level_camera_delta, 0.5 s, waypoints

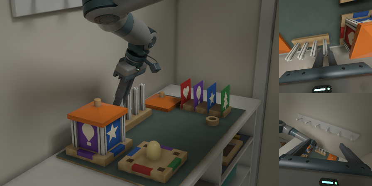R 234 -46 1244, -85 50 18, 20 0 98, 128. L -75 466 1205, -32 93 20, -52 0 -85, 17. Camera 577, 0 34 94, 100 1 0

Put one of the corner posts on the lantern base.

R500500500500500500500 L510392475500500500484
